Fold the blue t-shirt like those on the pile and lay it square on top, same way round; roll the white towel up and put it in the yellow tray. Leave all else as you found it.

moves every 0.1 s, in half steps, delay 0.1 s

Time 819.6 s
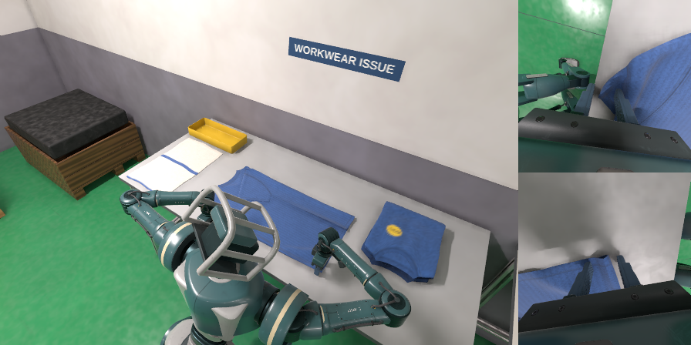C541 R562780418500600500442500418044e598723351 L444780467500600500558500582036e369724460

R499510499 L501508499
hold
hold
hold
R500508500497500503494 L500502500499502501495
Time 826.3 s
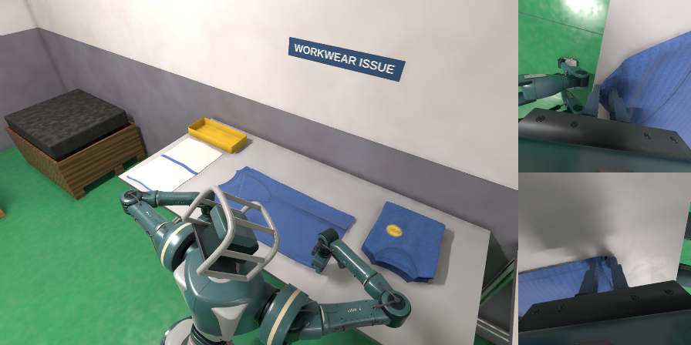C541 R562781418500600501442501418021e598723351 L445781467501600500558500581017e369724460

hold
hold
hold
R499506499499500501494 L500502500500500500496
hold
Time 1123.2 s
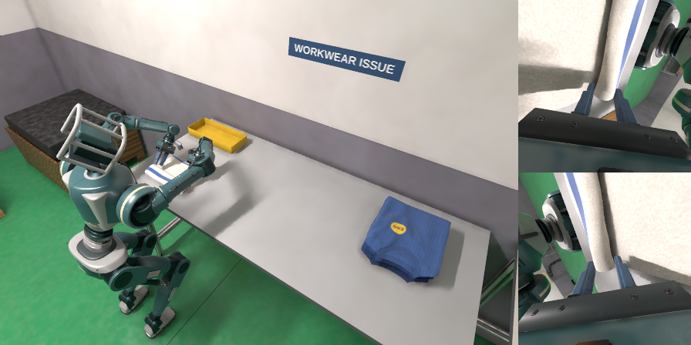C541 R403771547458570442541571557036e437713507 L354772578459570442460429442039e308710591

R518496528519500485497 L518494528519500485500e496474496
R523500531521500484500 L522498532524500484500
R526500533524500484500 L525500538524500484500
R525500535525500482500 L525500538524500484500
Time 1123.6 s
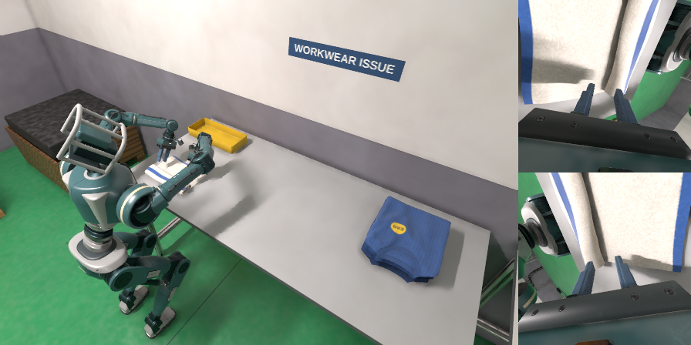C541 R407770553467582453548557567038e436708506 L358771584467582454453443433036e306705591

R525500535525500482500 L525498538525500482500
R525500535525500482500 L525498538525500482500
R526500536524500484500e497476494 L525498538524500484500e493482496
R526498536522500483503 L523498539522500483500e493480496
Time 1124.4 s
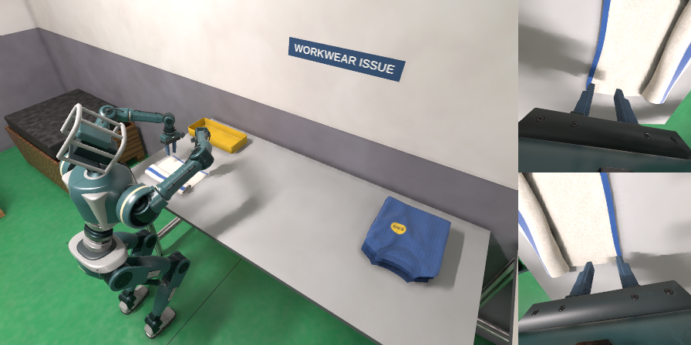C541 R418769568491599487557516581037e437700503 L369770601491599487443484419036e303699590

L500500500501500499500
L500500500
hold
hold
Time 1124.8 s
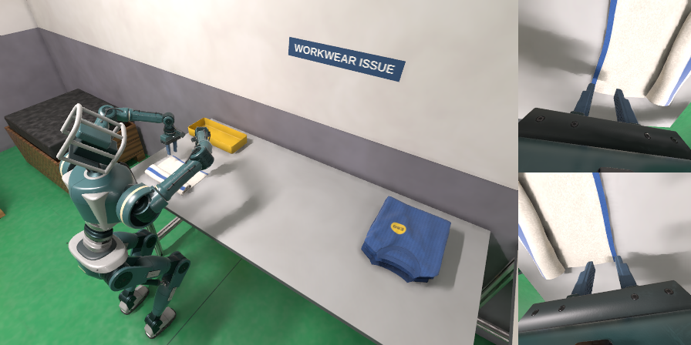C541 R419769569492599488557514581037e437700503 L370770602492599489443487419036e303698590

hold
R501514501504500496500 L501516501504500498500
R502530504508500494500 L503530503507500496500
R502538504508500494500 L503536506508500494500
R504534504508500494500 L503534506510500493500
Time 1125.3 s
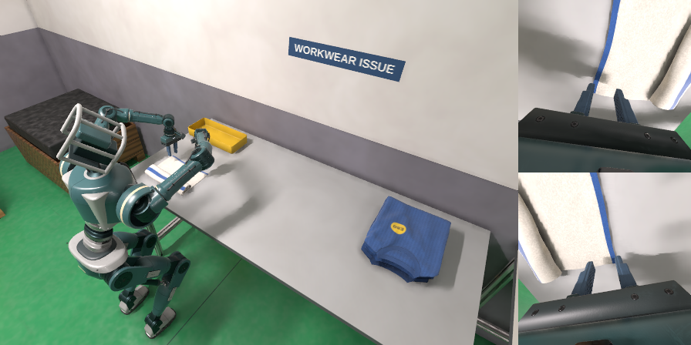C541 R419772570494599492557510581037e437701502 L370773602494599492443490419036e302699590

R503526503507502496500 L503526503
R500520500506500497500 L500518500504500496500
R500516500503500497500 L500516500
R500514500503500497500 L500514500503500500500e501498499
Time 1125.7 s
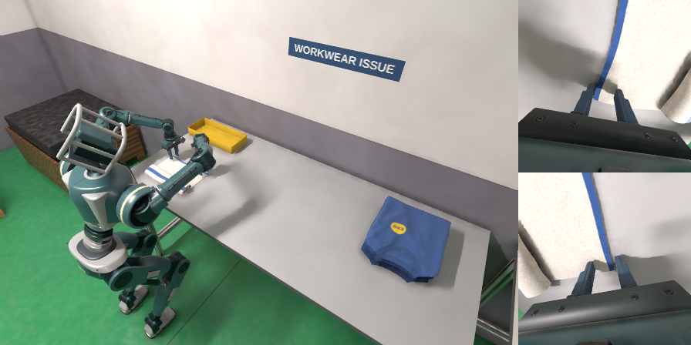C541 R419778570497600497558504582037e438703502 L371779603498600497442496418036e301701591

R500508500 L500508500503500500500e503494497
Re497494500
hold
R500500500500500500497 L500500500500500500493
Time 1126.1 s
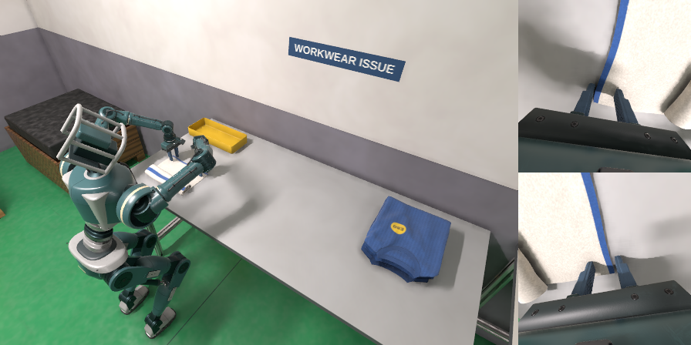C541 R419780570499600498558502582037e438702502 L370781603498600498442498418036e301701591

R500502500 L501500501
R501500501500500500497
hold
R500502500500500500497
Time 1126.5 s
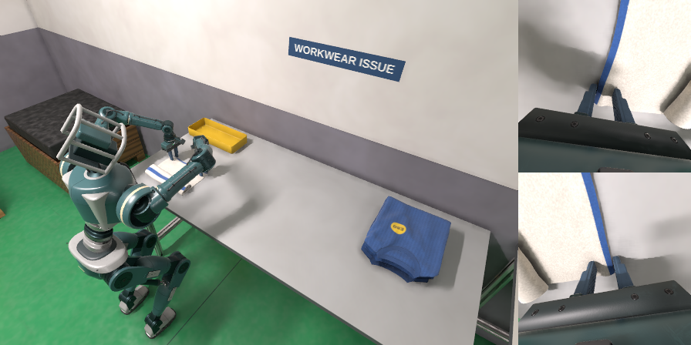C541 R419780570499600498558502582031e438702502 L371781603498600498442498418029e301701591

R500502500
hold
R500500500500500500497 L500502500500500500494
hold
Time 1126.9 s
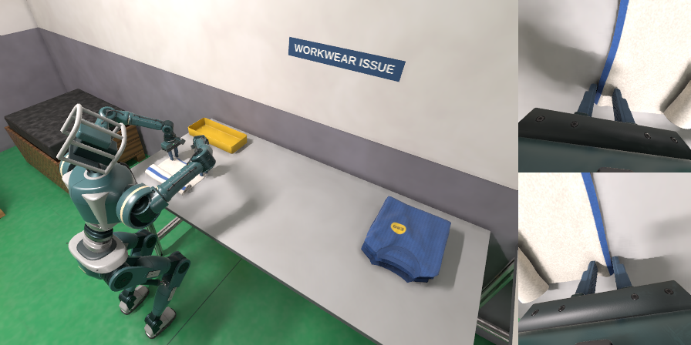C541 R419780570499600498558502582025e438702502 L371781603498600498442498418028e301701591

R501500501500500500497 L501500501
hold
hold
R500502500500500500497 L500500500500500500494
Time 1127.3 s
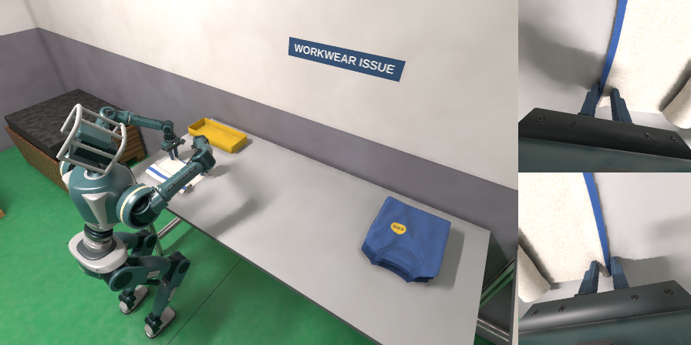C541 R420780570498600498558503582022e438702502 L371781603498600498442498418023e301701591

hold
R501500501500500500497
hold
hold
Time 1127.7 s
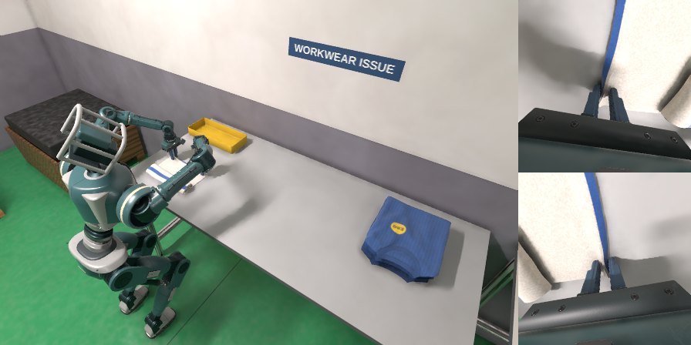C541 R420780571498600498558503582017e438702502 L371781603498600498442497418017e301701591

R499502501500500500497 L501502501500500500494
hold
R500500500500500500497
L499500501
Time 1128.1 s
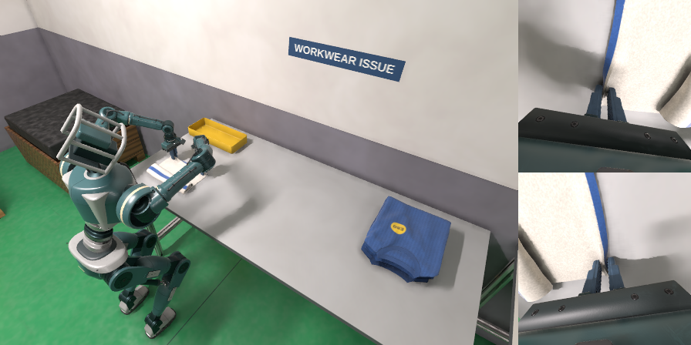C541 R420780571498600498558503581014e438703502 L371781603498600498442497418011e302701591

R501502501500500500497 L499500501500500500496
hold
L501500501
R500500500
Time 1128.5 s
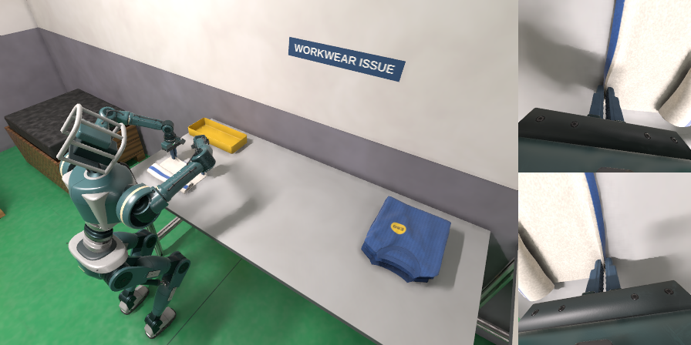C541 R420780571498600498558503581006e438703502 L371781603498600498442497418006e301701591

hold
R500500500500500500497
hold
R501502501
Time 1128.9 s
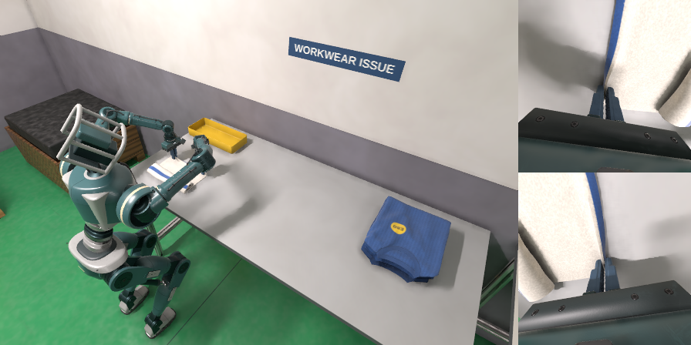C541 R420780571498600498558503582004e438703502 L371781604498600498442497418006e302701591

hold
hold
R500500500501500499507
hold
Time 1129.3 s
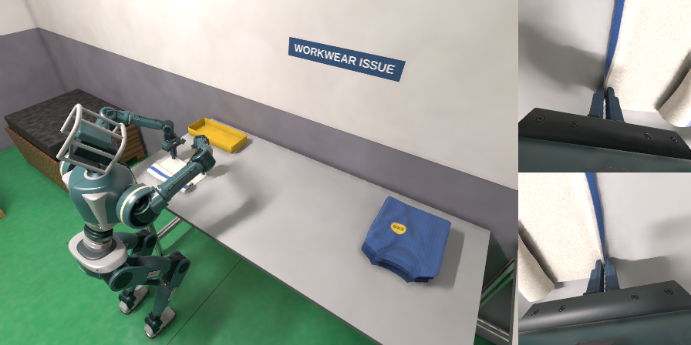C541 R420780571498600498558503582004e438703502 L371781604498600498442497418006e302701591

R500502500500500500500
hold
hold
hold
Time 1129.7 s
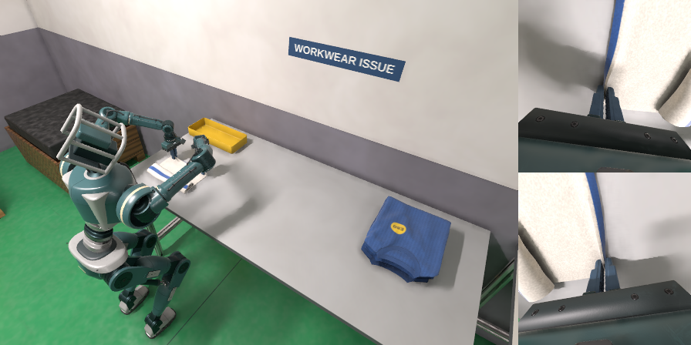C541 R420780571499600498558502582005e438703502 L371781604498600498442497418006e302701591

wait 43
R509496511501500499500 L509498511501500499500
R516494521503500497500 L516494524504500496500
R519492526506500497500 L519492526504500496500
R519492526506500497500 L518490525506500497500
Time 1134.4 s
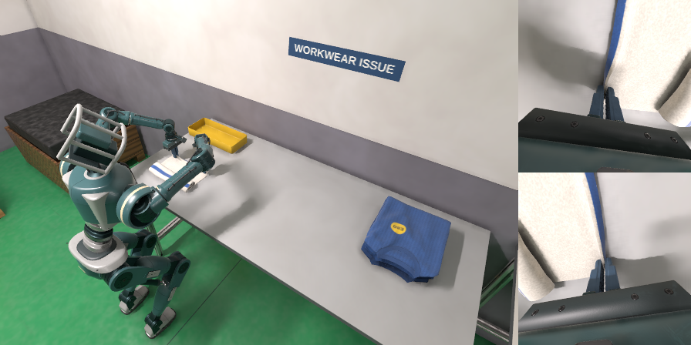C541 R422779574500600499558501582005e437703503 L373780607500600500442500418006e302702591

R522492529506500497500 L520492528506500497500
R522496532506500497500 L522496532506500497500
R522498532506500494500e485504516 L522496532506500497500
R522496532506500494500e483502517 L522496532506500497500e521502495
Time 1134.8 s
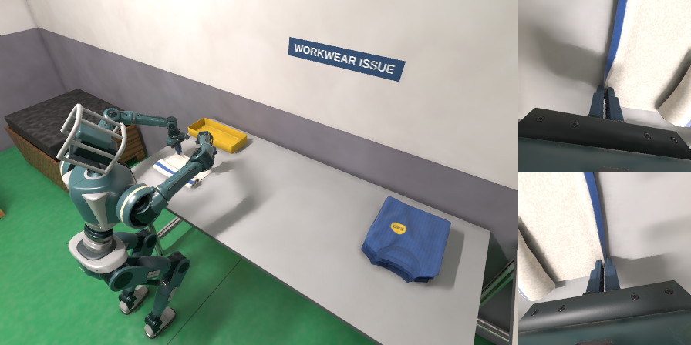C541 R426778580502600503558496582005e436705505 L378778613502600504442504418006e306703590

R523494533506500497500e485508516 L522496532506500494500e520504497
R522496532506500497500 L522496532506500494500e520506497
R516494524507500496500 L516492524506500497500
R512488514507500496500 L512486514506500497500
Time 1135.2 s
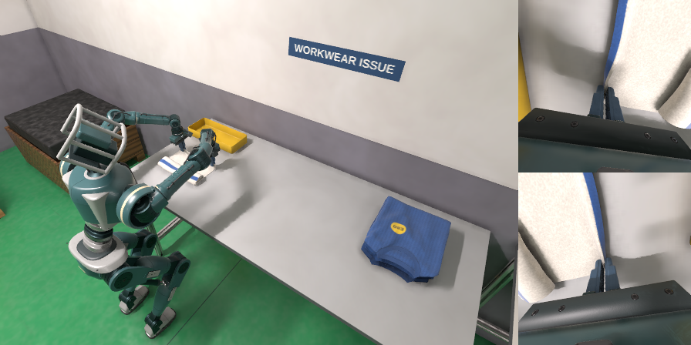C541 R431777587505600507557492581005e432707509 L382777620505600507443509419006e311704589

R510486510507500496500 L507484510507500496500
R506484508506500494500 L506484508507500496500
R499476499506500494500 L499476499507500496500
R493464487507502496500 L493464487508500494500
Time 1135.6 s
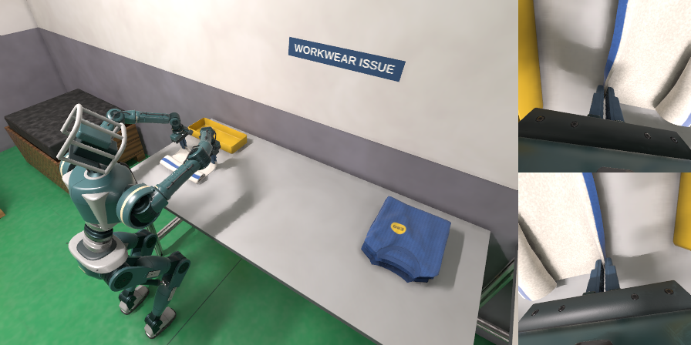C541 R433773589508599511557486581005e432706509 L384774622508599512443514419006e311703589

R490458482508502494500 L488458480508500494500
R488460480508500494500 L485460481508500494495
R484464476510500493500e509454467 L482464475508500494500
R481468471511500491500e508450463 L480468469511500491500e456462491
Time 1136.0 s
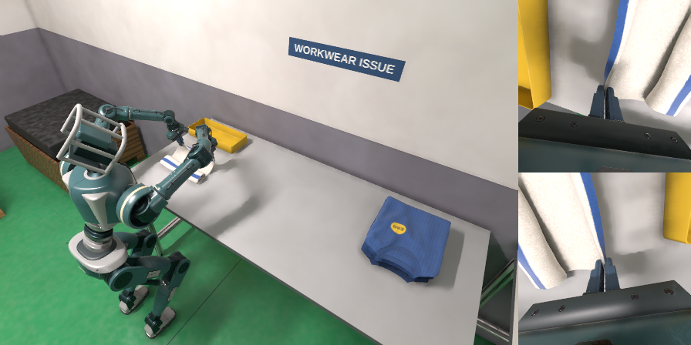C541 R430765585512598518557478579005e435698503 L381765618512598518444522420004e304697589

R477470467513500490500 L477470467513500490500e453464491
R477472467513500490500 L475474465511500491500e453470491
R478482468511500491500 L477482467511500491500e459476491
R480494469510500493500 L480492469510500493500
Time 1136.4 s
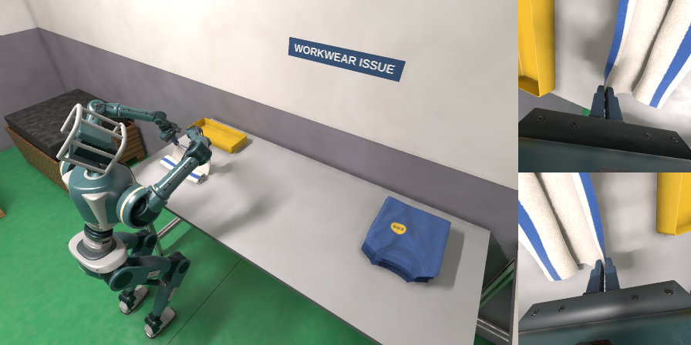C541 R425758578520594527555466577005e437687495 L376759610519594527446533423004e294689587

R482498472510500493500 L481498471510500493500e466496498
R482496472510500493500 L481498471510500493500e466508504
R481496471510500493500 L481496471510500493500
R480498472510500493500 L481498471510500493500
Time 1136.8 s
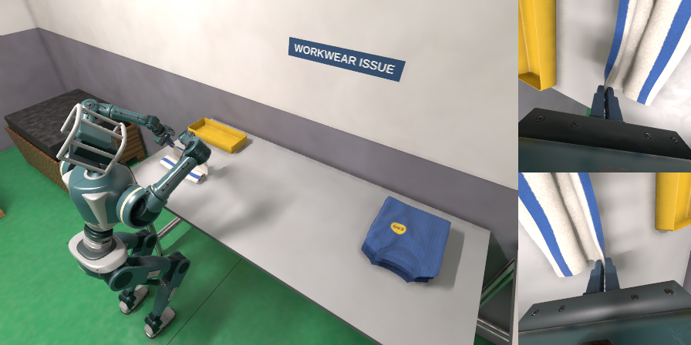C541 R421758571524591534552458574005e437682489 L371758604524591534448542426004e286688586

R478504471508500494500 L480504469511500494500
R480510469508500494500 L478512468508500494500
R481514468510500493500 L477516469508500494500
R480516469510500493500 L478516468508502494500
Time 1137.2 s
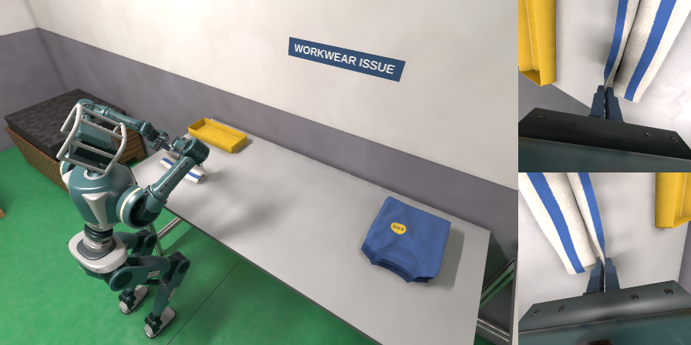C541 R416759565528587541550451571005e436678485 L367760597529587540450549429004e281688586

R478514471508500494500 L478516468508500494500
R478514471508502494500 L478516468508500494500e485522507
R482516472507502493500 L480518472508500494500e489526509
R484520476506500494500 L483518478507500496500e494518506
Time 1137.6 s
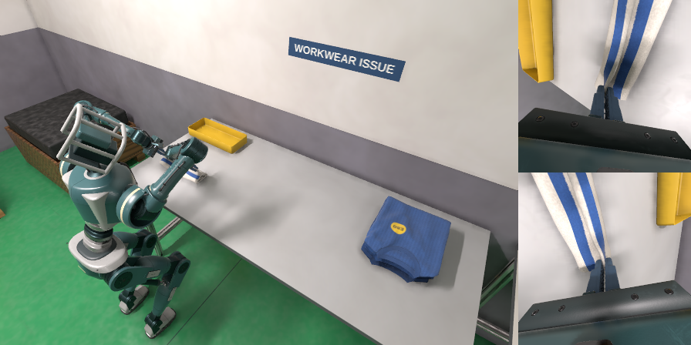C541 R411763557533582546548443567005e434676485 L361764589533582546452557433004e276691587

R485520481504500496500 L485520481506500497500
R485520481506500497500e492500511 L487520479506500497500
R485518478506500497500 L484520479506500497500
R487518479504500496500 L485520481504500496500
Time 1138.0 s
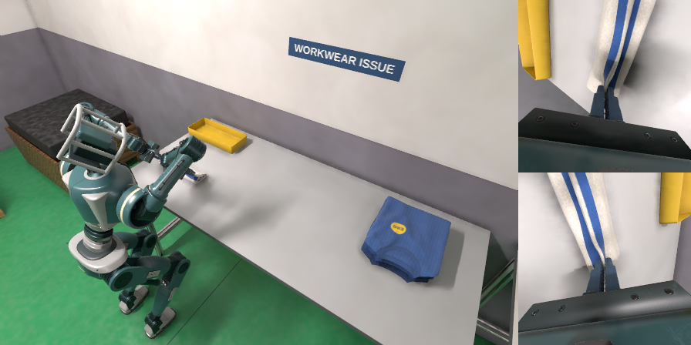C541 R408767553535580549547440565005e433676487 L359768585535580549454560435004e276693587

R491516486 L491516486
R496514493 L494514492
R497512494 L497512494
R496510496 L497510494
